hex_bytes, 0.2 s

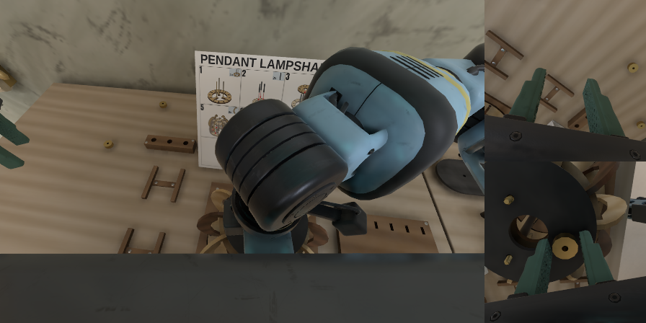R 24 338 81, 0 100 0, 5 0 -100, 32. L -382 288 211, 0 100 -1, -35 1 94, 42. Base. Head 0 57. Camera 533, 0 84 54, 100 0 0

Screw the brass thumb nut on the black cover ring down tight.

8008017FA8017FF911FD68008008008008008009E4800800800800800
